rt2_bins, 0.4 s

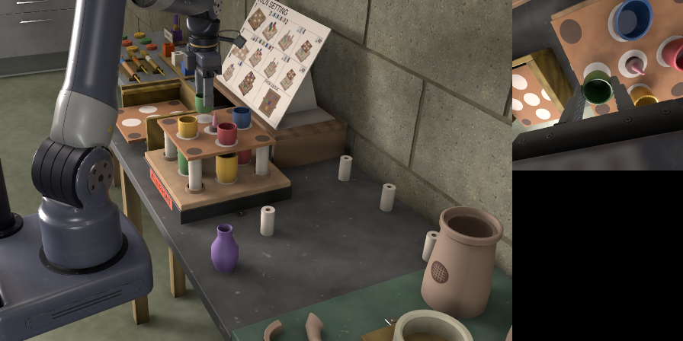R 450 238 201, 0 0 -100, -15 -99 0, 41. Base. Camera -187 -949 760, 48 72 -49, 84 -54 3

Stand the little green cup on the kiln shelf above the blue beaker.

0 128 128 113 128 128 128 167 128 128 128
